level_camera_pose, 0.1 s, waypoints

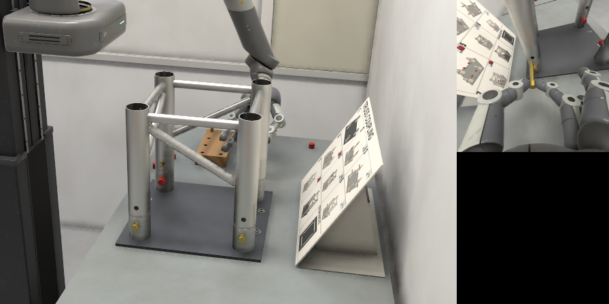R 113 652 1570, -3 53 -85, -95 25 19, 9, tips 0 -18 175, 30 95 176, 0 15 177, -30 107 171. Base. Camera 775, 2 41 91, 100 -4 0
R528663642497553415405525519009t500500500i500500500m500500500r500500500 B500500500

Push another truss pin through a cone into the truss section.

R528666641498554416405525518000t500519492m500471486
